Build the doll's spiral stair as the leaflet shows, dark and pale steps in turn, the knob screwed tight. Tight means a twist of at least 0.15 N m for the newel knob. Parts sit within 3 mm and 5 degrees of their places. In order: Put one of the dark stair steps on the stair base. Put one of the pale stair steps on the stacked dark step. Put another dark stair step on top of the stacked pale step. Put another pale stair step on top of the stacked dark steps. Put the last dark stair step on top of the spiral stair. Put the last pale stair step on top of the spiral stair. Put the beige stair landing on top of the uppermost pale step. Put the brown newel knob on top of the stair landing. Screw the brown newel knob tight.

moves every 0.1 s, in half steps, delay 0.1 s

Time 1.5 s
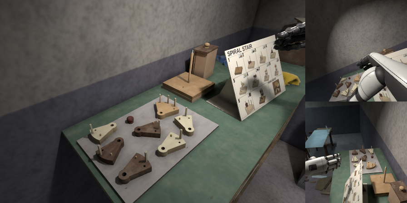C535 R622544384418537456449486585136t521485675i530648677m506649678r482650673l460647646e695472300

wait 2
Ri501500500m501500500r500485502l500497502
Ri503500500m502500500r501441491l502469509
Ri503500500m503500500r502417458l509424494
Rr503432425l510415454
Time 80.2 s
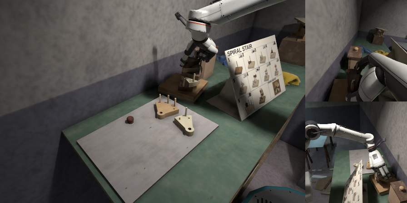C535 R554587466474588539581499558093t522510677i534624678m509624678r485561579l469560572e629496368

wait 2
Rt501515500i499493500m500492500
Rt500499500i500499500m500499500
Ri500501500m500501500
Rt500499500i500502500m500502500
Rt500499500i500502500m500502500
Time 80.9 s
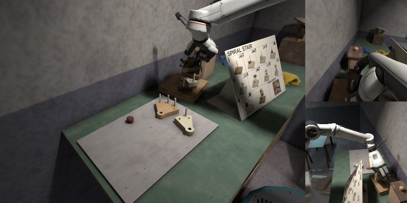C535 R554587466474589538581499558096t522507677i534625678m509625678r485561579l469560572e629496368

Rt500498500i500503500m500503500
Rt500493500i500506500m500506500r500498505l501498504
Rt499494500i500505500m500504500l500498504
Rt499497500r500498510l501497508
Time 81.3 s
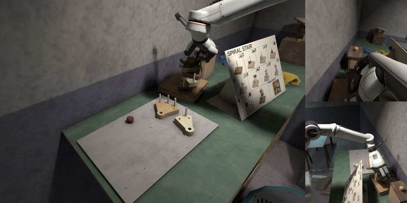C535 R554587466474589539581498558101t522506677i534628678m509628678r485561579l469560572e629497368

Rr500499507l500499505
R502486499r500500505l500501504
R502466499r500500503l501500502
R500438494498502501500r500500503l501500502
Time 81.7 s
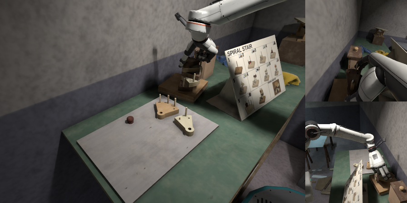C535 R554587466474589539581498558109t521501677i534632678m509631678r485558590l469557581e629496368

R497414484497506500500
R487412464497502497500t500497500i500503500m500503500r500499502l500499502
R477434436497490497500
R471460414499480498500t500498500l501499501
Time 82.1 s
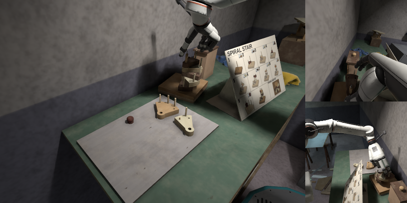C535 R553571462475589538582499557110t521501677i534632678m509632678r486558593l469557583e631493365

R474482404499474498500l501500501
R475502400500470500500l501500501
R477516402500470500500
R481528403498470501500
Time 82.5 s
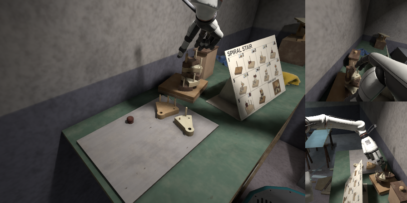C535 R546566442470590533570498571114t521498677i534634678m509634678r486557594l470556584e637486355

R485536405500468503500
R489542407500468503500
R489546410500468503500
R490552411500468503500
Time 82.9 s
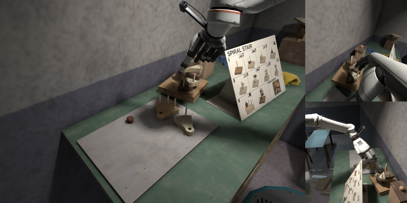C535 R541574421462589526552497585114t521498677i534634678m509634678r486557594l470556585e644481347

R496556415498468501500
R498560418497470503500
R501564421497470503500
R503568424498472501500
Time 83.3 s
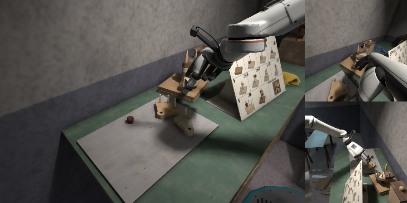C535 R539586402456588517531497595114t521498677i534634678m509634678r486557594l470556585e648479342

R507572428498474501500
R509572440497476500500
R512564456497482497500
R511546472499488496500
